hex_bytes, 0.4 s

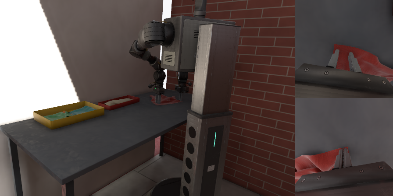R 302 435 1680, 0 100 0, 68 0 -73, 2. L 102 430 1567, -1 100 0, -37 0 93, 30. Base. Camera 448, 1 25 97, 100 -4 0

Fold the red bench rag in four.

800800800800800800FFF8317C782A7FD7D5791B97800800800
